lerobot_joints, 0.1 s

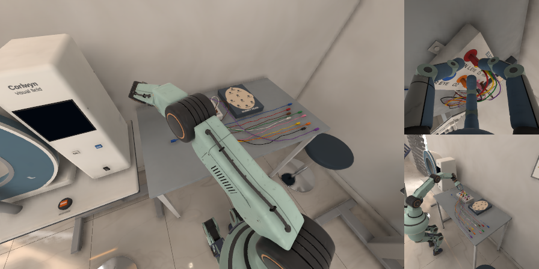R joints -21 52 51 -45 73 104, 659 92 80, 23 -58 -78, 29 -72 62, 26, tips 0 -21 147, 18 10 146, -18 10 146. Torso joints 208. Base. Head -22 52. Camera 46 182 629, 57 -23 -79, -37 -93 0
{"j1.pos": -20.9, "j2.pos": 52.3, "j3.pos": 50.8, "j4.pos": -44.6, "j5.pos": 72.9, "j6.pos": 104.5, "grip.pos": 18, "thumb_x.pos": 0.0, "thumb_y.pos": -21.5, "thumb_z.pos": 147.0, "index_x.pos": 17.7, "index_y.pos": 10.2, "index_z.pos": 146.2, "middle_x.pos": -17.8, "middle_y.pos": 10.2, "middle_z.pos": 146.4, "t1.pos": 207.5, "forward.pos": 0.0, "left.pos": 0.0, "turn_left.pos": 0.0, "pan.pos": -21.9, "tilt.pos": 52.0}

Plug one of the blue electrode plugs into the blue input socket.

{"j1.pos": -20.3, "j2.pos": 48.7, "j3.pos": 54.1, "j4.pos": -39.1, "j5.pos": 71.0, "j6.pos": 104.6, "grip.pos": 18, "thumb_x.pos": 0.0, "thumb_y.pos": -20.5, "thumb_z.pos": 146.9, "index_x.pos": 17.8, "index_y.pos": 10.1, "index_z.pos": 146.0, "middle_x.pos": -17.9, "middle_y.pos": 9.8, "middle_z.pos": 146.3, "t1.pos": 207.6, "forward.pos": 0.0, "left.pos": -0.2, "turn_left.pos": 0.0, "pan.pos": -21.9, "tilt.pos": 52.0}
